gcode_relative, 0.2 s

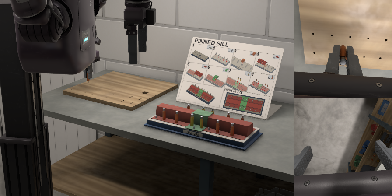R 349 -272 434, 0 0 -100, 0 100 0, 110. L -68 618 87, 0 1 -100, 91 -41 0, 11. Base. Camera 593 -1474 746, -17 93 -33, 98 18 -1

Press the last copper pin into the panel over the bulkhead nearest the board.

T1 G91 G1 X0.4 Y0.0 Z-0.1
T2 G91 G1 X41.3 Y-25.0 Z2.4 A0.0 B0.0 C0.0 S0.0
